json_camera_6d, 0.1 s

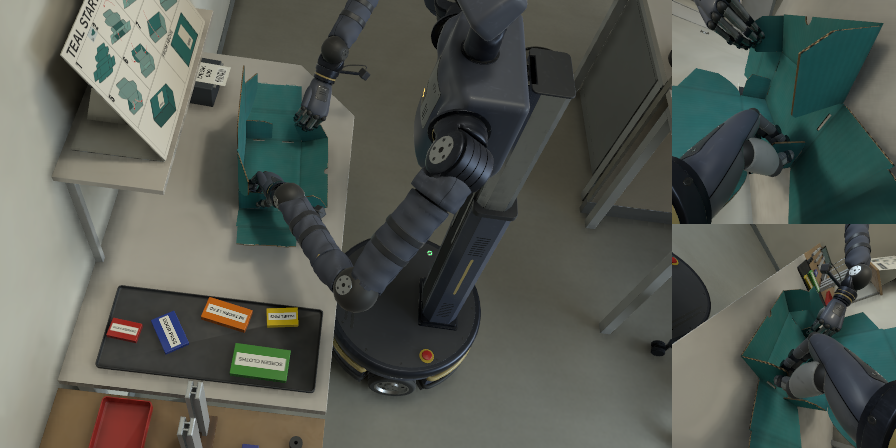R -76 -274 1913, -43 48 76, -3 84 -54, 0, tips 15 38 124, 18 51 125, 4 51 125, -13 48 121, -27 49 109. L -200 -60 1807, -57 42 71, -7 83 -55, 0, tips 16 -40 123, 21 -52 126, 5 -51 124, -12 -50 120, -27 -48 109. Base. Camera 1531, 10 -54 -83
{"right": {"position": [-0.076, -0.274, 1.913], "rotation": [0.902, 0.257, 0.347, -0.029, 0.839, -0.544], "gripper": 0.000, "thumb": [0.015, 0.038, 0.124], "index": [0.018, 0.051, 0.125], "middle": [0.004, 0.051, 0.125], "ring": [-0.013, 0.048, 0.121], "little": [-0.027, 0.049, 0.109]}, "left": {"position": [-0.200, -0.060, 1.807], "rotation": [0.820, 0.357, 0.446, -0.066, 0.834, -0.547], "gripper": 0.000, "thumb": [0.016, -0.040, 0.123], "index": [0.021, -0.052, 0.126], "middle": [0.005, -0.051, 0.124], "ring": [-0.012, -0.050, 0.120], "little": [-0.027, -0.048, 0.109]}, "base": [0.000, 0.000, 0.000]}

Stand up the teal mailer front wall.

{"right": {"position": [-0.089, -0.273, 1.911], "rotation": [0.961, 0.173, 0.217, -0.029, 0.839, -0.543], "gripper": 0.000, "thumb": [0.018, 0.066, 0.111], "index": [0.019, 0.038, 0.119], "middle": [0.005, 0.043, 0.121], "ring": [-0.012, 0.045, 0.120], "little": [-0.027, 0.050, 0.109]}, "left": {"position": [-0.201, -0.054, 1.812], "rotation": [0.827, 0.351, 0.438, -0.061, 0.832, -0.551], "gripper": 0.000, "thumb": [0.023, -0.074, 0.103], "index": [0.018, -0.029, 0.113], "middle": [0.005, -0.041, 0.118], "ring": [-0.012, -0.049, 0.120], "little": [-0.026, -0.047, 0.109]}, "base": [0.000, 0.000, 0.000]}
